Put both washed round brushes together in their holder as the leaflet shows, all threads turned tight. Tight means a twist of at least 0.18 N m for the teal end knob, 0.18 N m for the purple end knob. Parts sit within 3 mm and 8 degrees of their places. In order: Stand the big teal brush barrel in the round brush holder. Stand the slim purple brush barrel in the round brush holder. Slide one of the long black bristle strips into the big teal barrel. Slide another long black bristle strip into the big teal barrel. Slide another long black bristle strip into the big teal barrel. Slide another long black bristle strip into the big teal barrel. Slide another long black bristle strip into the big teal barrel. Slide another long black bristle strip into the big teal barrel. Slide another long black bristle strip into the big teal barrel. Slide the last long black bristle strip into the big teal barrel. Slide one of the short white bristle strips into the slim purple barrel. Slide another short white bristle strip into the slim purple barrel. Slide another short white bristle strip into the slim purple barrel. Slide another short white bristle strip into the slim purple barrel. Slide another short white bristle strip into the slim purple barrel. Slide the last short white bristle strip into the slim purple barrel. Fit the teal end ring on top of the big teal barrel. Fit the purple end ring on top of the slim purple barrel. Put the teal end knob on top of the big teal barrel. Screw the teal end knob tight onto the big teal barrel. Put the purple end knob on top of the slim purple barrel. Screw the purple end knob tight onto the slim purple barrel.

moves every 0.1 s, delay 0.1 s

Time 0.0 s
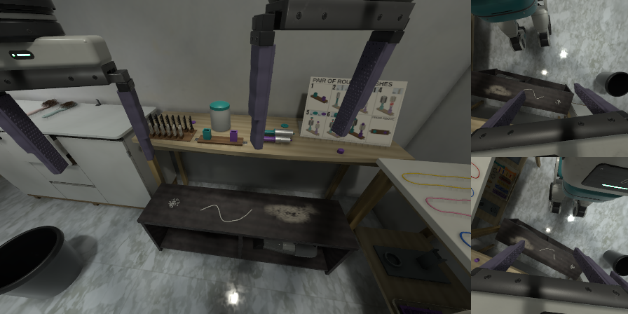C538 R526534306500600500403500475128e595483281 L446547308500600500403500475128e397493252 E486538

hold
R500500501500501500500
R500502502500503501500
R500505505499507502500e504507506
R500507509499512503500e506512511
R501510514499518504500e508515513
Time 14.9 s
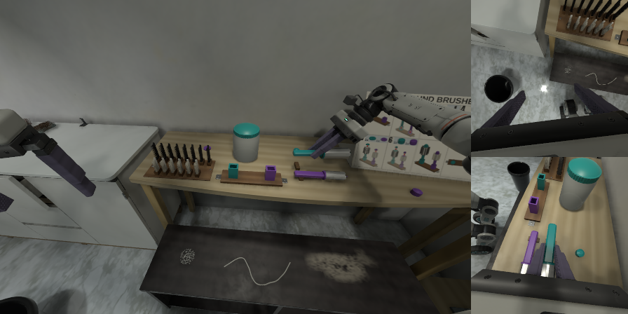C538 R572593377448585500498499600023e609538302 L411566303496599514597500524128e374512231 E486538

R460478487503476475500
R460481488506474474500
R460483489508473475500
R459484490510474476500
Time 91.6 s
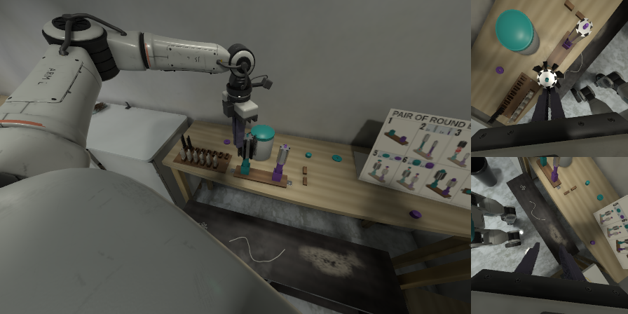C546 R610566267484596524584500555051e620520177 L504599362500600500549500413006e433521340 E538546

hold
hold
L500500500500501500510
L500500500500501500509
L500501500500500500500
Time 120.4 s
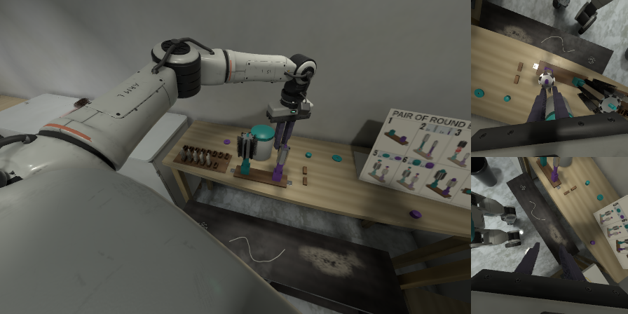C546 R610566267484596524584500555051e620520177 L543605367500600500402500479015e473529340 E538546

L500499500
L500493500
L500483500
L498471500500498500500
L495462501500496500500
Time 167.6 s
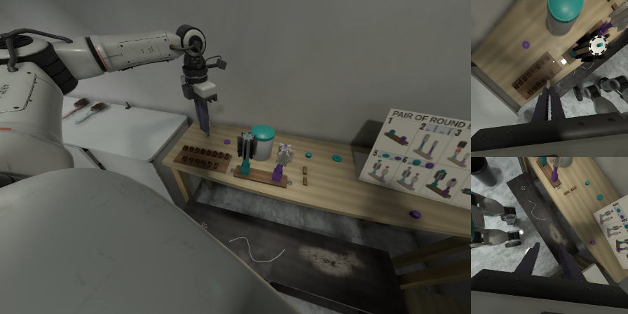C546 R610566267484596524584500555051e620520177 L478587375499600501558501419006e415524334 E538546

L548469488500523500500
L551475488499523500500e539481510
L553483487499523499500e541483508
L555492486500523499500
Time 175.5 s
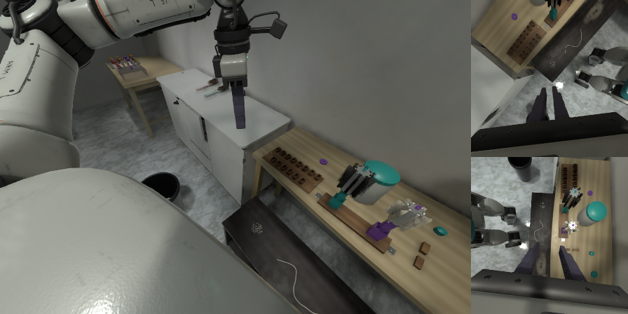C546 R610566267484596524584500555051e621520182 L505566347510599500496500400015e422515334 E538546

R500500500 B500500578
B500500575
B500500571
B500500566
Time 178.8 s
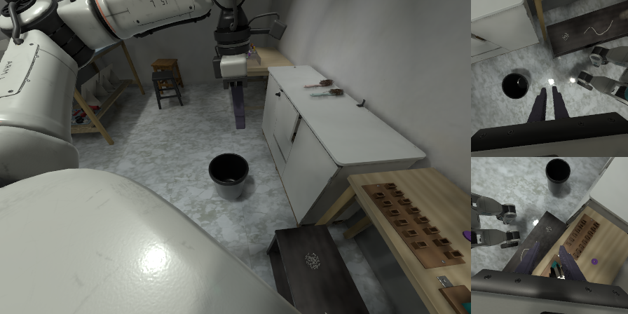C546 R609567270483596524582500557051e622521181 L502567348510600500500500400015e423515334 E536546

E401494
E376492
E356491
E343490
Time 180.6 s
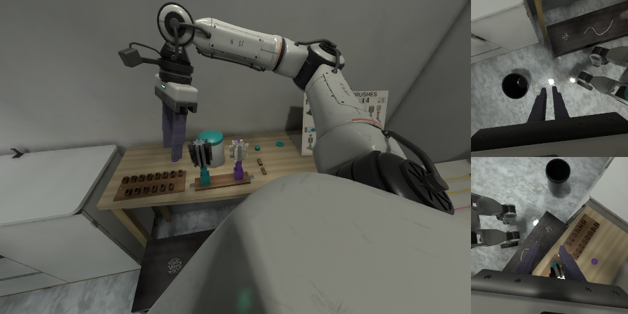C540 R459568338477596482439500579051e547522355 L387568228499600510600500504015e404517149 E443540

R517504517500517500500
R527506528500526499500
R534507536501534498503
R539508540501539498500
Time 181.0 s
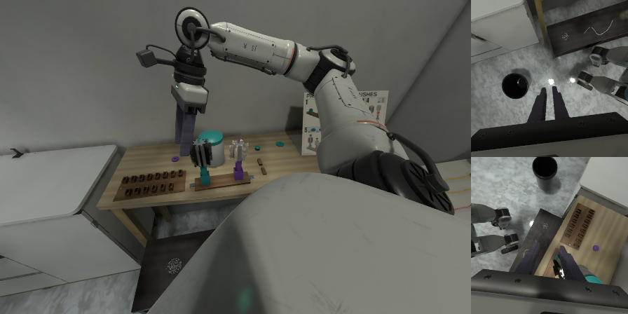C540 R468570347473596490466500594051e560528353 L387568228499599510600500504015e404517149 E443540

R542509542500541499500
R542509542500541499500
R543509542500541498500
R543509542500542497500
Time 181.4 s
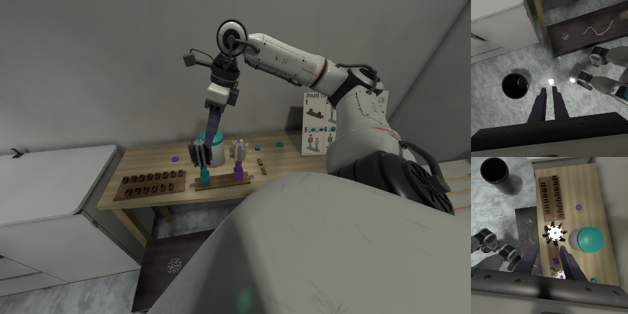C540 R486574365474596507527501596054e574536348 L387568228499599510600500504015e404517149 E443540

R543509542500542498503
R544509541499541498500
R545510541499541498500
R546512542499540499500e508509494
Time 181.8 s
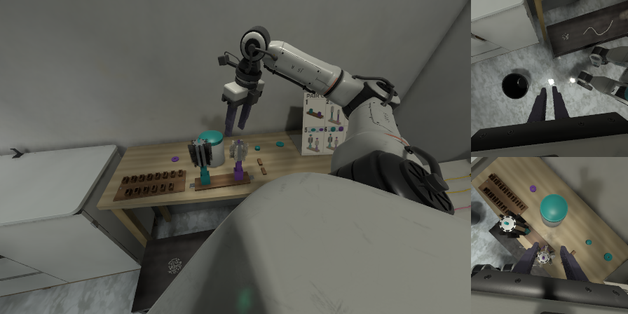C540 R505578383484597518579501562057e581540344 L387568228499599510600500504015e404517149 E443540

R546514542499538499503e506508495
R546518541499534499500e505505496
R544522540500530499500e503503496
R543526539500525499500e502503498
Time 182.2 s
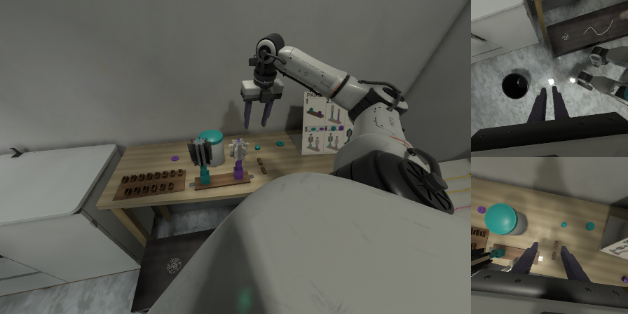C540 R526585401497598521599501511060e584542343 L387568228499599510600500504015e404516150 E443540

R542529539499521499500e500501500
R541531538499517499500
R540532537500515500503
R539532537500515500500
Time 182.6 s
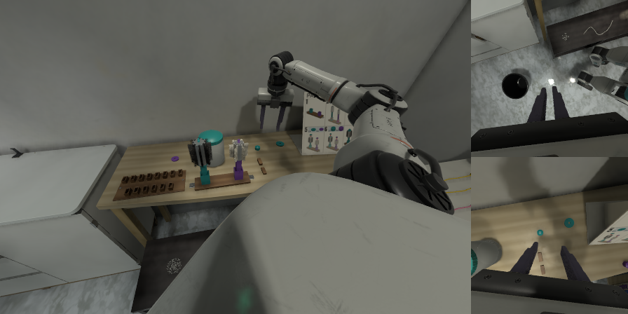C540 R544598418504598518598500480060e582542344 L387568228499600510600500504015e404516150 E443540

R537533536500515500504
R532535532500513500500
R526536526500510500500
R515531516501506500500
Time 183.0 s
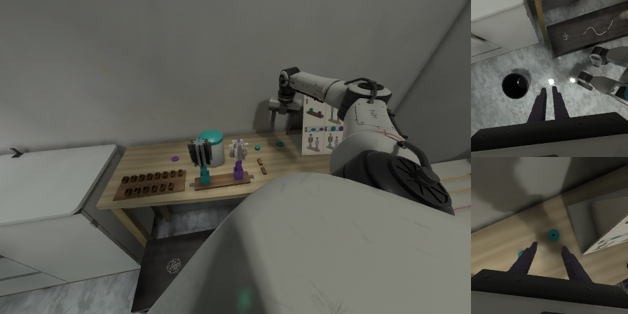C540 R560613432507599515591500459064e572539350 L387568228499599510600500504015e404516150 E443540

R505524508
R500513503
hold
hold
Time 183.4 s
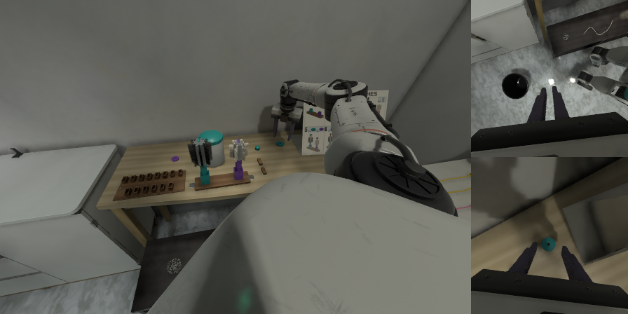C540 R563621435508598516590500456064e569540351 L387568228499599510600500504015e404516150 E443540

R499500500
hold
R500502501
R500508502
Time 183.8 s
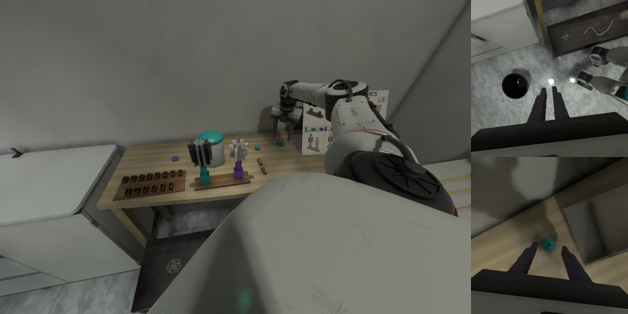C540 R563621435508598516590500456064e569540351 L387568228499600510600500504015e404516150 E443540

R500514503
R501518504
R501518503
R501515502e489503504
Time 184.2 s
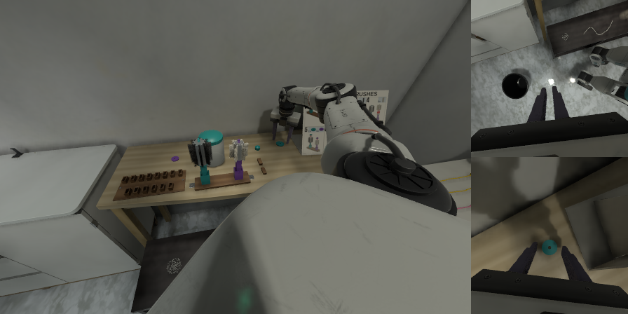C540 R563628436508598516590500456064e564543353 L387568228499600510600500504015e404516150 E443540

R501511502
R500505501
hold
hold
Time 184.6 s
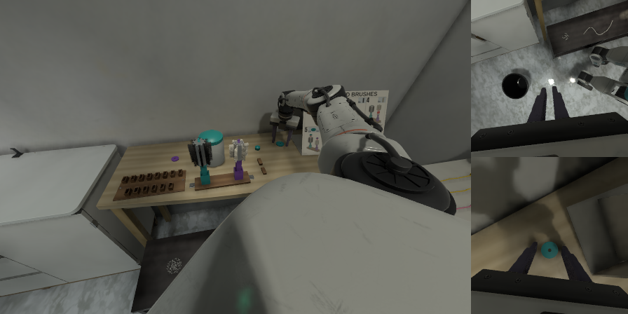C540 R563631436508598516590500456064e561543354 L387568228499600510600500504015e404516150 E443540

R500500500500500500460
R500500500500500500460
R500500500500500500460
R500500500500500500460
R500500500500500500490
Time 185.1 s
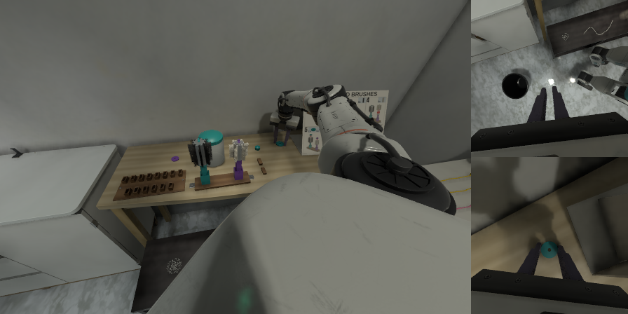C540 R563631436508598516590500456042e561543354 L387568228499600510600500504015e404516150 E443540

R500500500500500500490
R500500500500500500490
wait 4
R500490500500499500500
R500477500500497500500
R495464497500495500500
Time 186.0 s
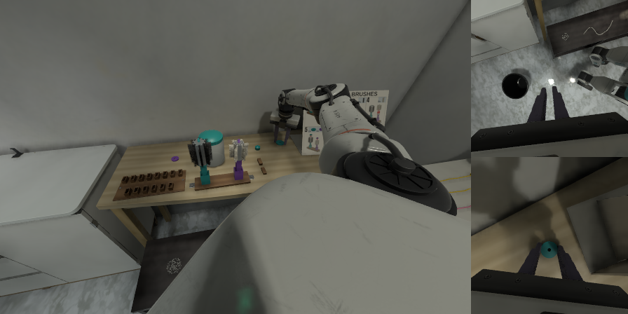C540 R563627436507598516591500458042e564541353 L387568228499600510600500504015e404516150 E443540

R489458492500494500500
R479457485500493500500
R470459479500493500500
R464460476499493500500
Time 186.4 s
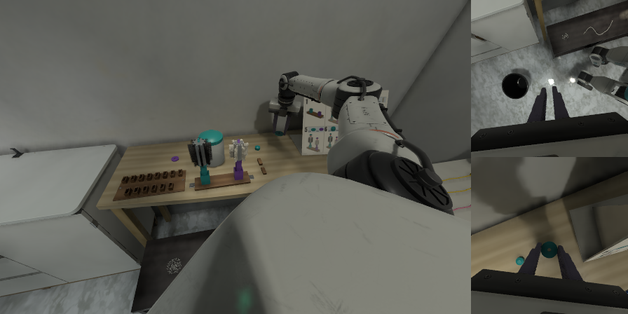C540 R555608431506598518595501468042e576539348 L387568228499600510600500504015e404516150 E443540

R462462475499493500500
R461463474499493500500
R460463473499493500500
R460462473499493500500
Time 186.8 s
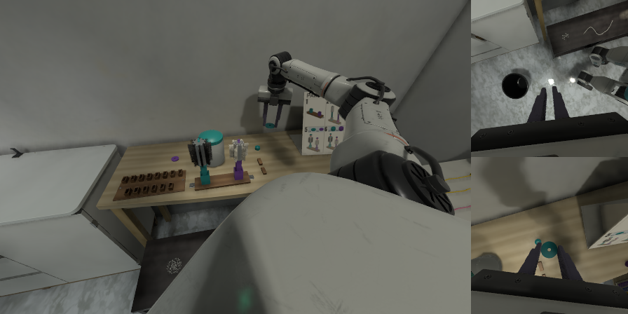C540 R538591420504598519597501478042e578539347 L387568228499600510600500504015e404516150 E443540

R460463474499493500500
R460465473498493500500
R459468473498493500500
R459474473499493500500
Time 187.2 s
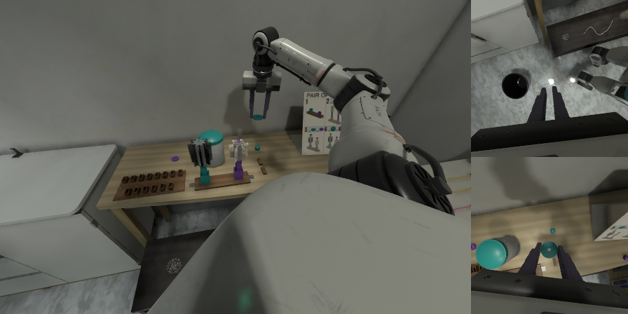C540 R521576409502598518599500488042e572534349 L387568228499600510600500504015e404516150 E443540

R460481473500492500500
R461489474499491500500e486485504
R462495474499492500500e486487504
R463498475500492500500
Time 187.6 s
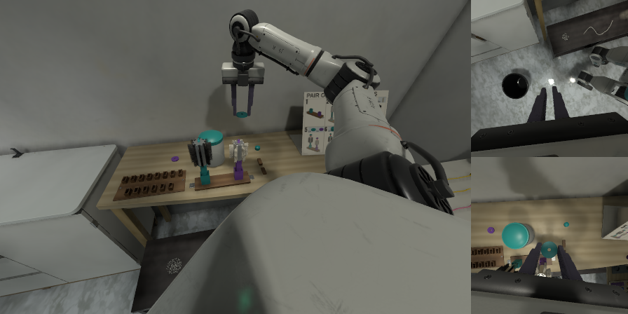C540 R504570397500598519600500500042e566529351 L387568228499600510600500504015e404516150 E443540

R464501476499492500500
R464500477499492501500
R464500476500492501500
R464500476500492501500
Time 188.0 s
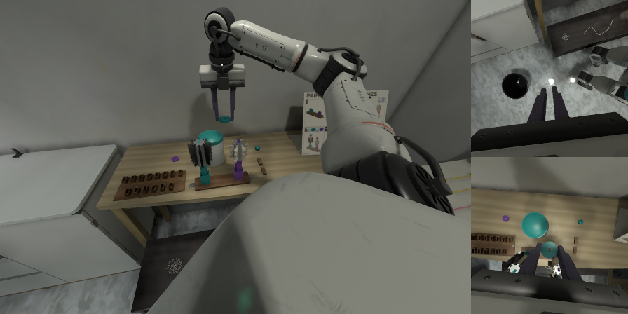C540 R488570387498598518599500512042e558526353 L387568228499600510600500504015e404517150 E443540

R464500476499492500500e478488502
R465500477499492500500
R467501478500493500500
R475505484500495501500
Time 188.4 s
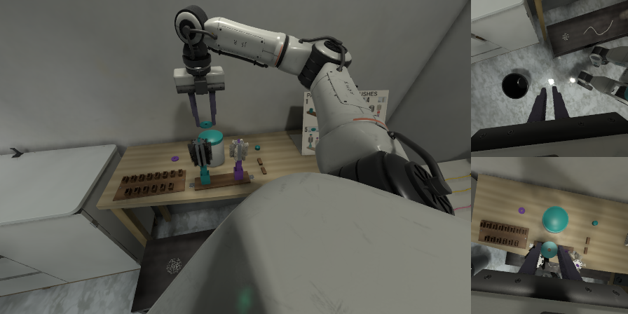C540 R473570376497598518597499524042e547521354 L387568228499600510600500504015e404516150 E443540

R484508490500497501500
R493507496
R498502499500499500500
hold
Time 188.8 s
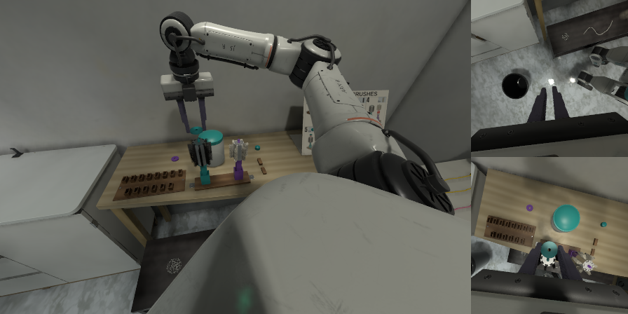C540 R468573374495598517596500527042e544521355 L387568228499600510600500504015e404516150 E443540

hold
R503501491
R506501482
R507502481
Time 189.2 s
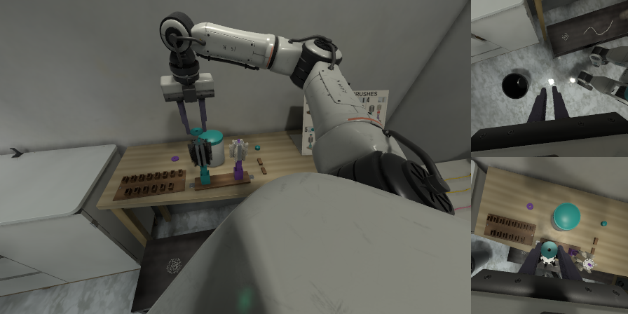C540 R469573370495598518596500527042e546521355 L387568228499600510600500504015e404516150 E443540

R506504484
R503503491
R501501497
hold
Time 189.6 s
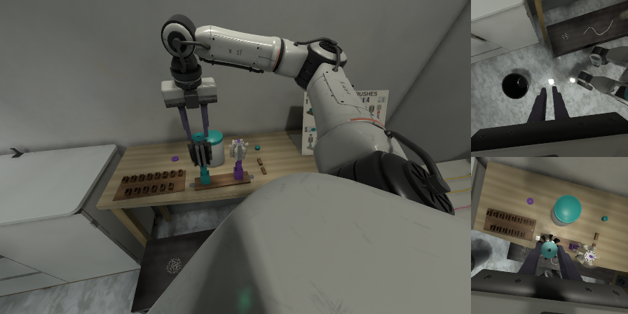C540 R471574366496598518596500527042e548522355 L387568228499600510600500504015e404516150 E443540

hold
R500501500
R500503500
R500504500
R500504500
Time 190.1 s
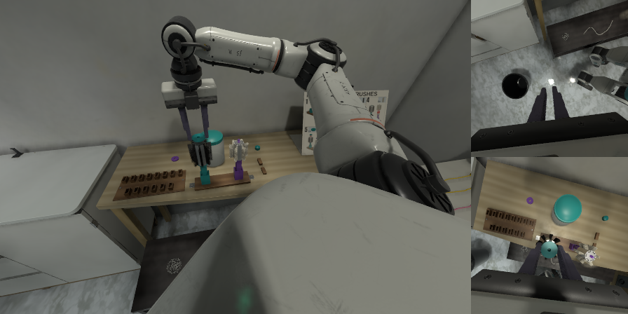C540 R471575366496598517596500527042e548522355 L387568228499600510600500504015e404516150 E443540

R500504500
R500500500
hold
hold
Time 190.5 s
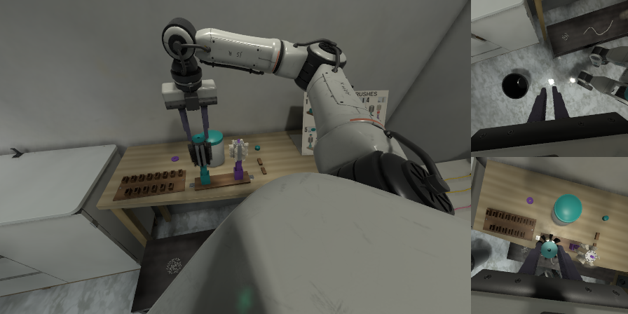C540 R471575366496598518596500527042e548522355 L387568228499600510600500504015e404516150 E443540

hold
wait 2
R500498500
R500496500
R500496500
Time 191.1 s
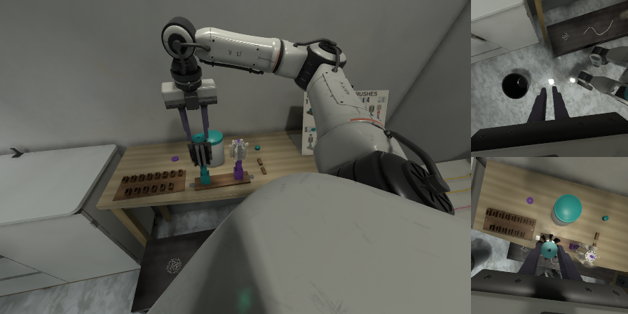C540 R471574366496598518596500527042e548522355 L387568228499600510600500504015e404516150 E443540

hold
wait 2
R500501500
R500503500
R501504500
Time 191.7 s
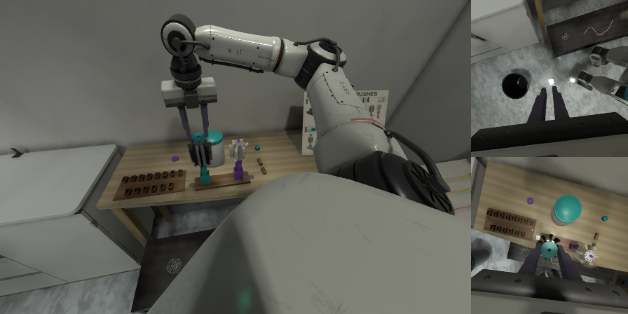C540 R471574366496598518596500527042e548522355 L387568228499600510600500504015e404516150 E443540

R501505500
R500505500
R500500500
hold
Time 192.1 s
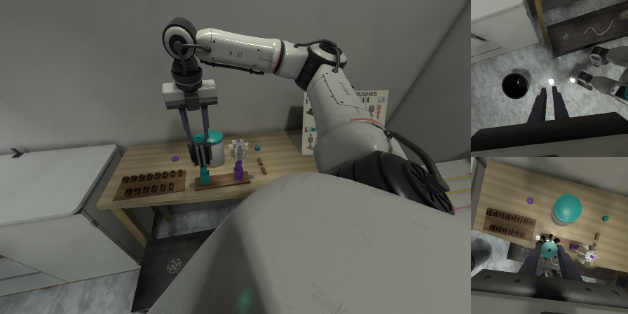C540 R471575366495598518596500527042e548522355 L386568228499599510600500504015e404516150 E443540

hold
hold
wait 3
R500498500
R500496500
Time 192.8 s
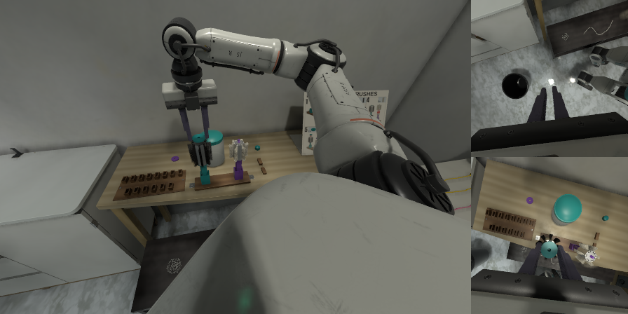C540 R471575366496598517596500527042e548522355 L387568228499600510600500504015e404516150 E443540

R500496500
hold
hold
hold
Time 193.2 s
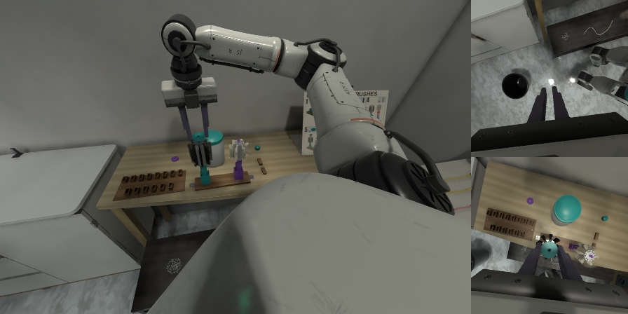C540 R471574366496598518596500527042e548522355 L387568228499600510600500504015e404516150 E443540

R499501500
R499502502
R499504502
R500505501
R500505501
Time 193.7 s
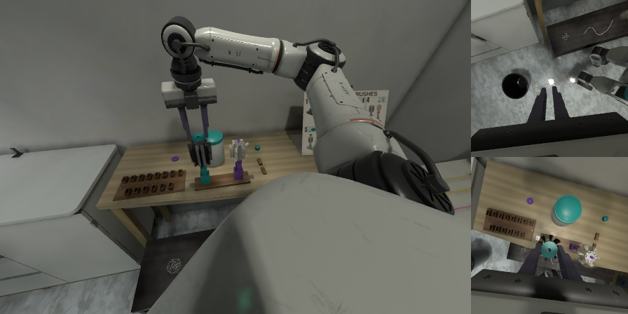C540 R471575366496598517596499527042e548522355 L387568228499600510600500504015e404516150 E443540

R500504501500500501500
R500504500
R500504499
R500505500
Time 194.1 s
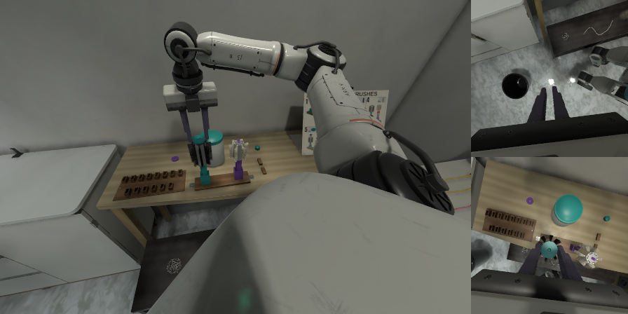C540 R471577366495598518596500527042e548523355 L387568228499600510600500504015e404516150 E443540

R500505500
R500503500
hold
R500501500
hold
hold
R500501500500500500512
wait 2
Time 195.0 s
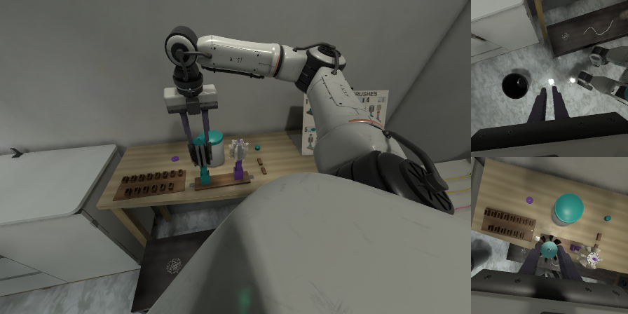C540 R471578366495598518596500527042e548524355 L387568228499600510600500504015e404516150 E443540

hold
hold
hold
R499494501
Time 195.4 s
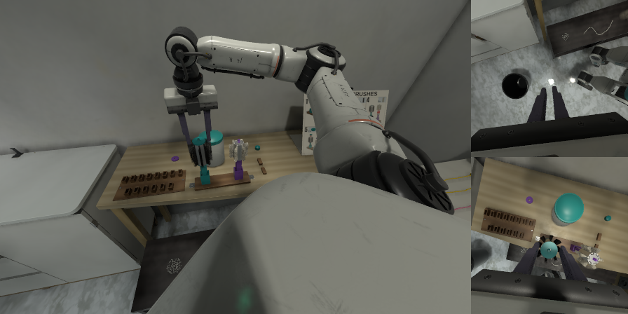C540 R471578366495598518596500527054e548524355 L387568228499600510600500504015e404516150 E443540

R498484501
R489484509501496500500
R474496522502490501500
R463510533503486501500
